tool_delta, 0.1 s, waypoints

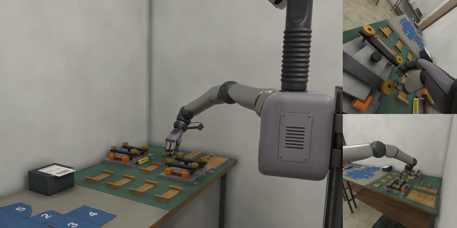R 20 384 1342, -2 100 0, -64 -1 -77, 16, tips 11 32 101, 20 60 106, 5 60 105, -8 34 55. Base. Camera 1307, 0 15 99, 100 -2 0

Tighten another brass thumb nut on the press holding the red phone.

R510481504501501501535t509466502i500500500m500500500r500500501 B500500500
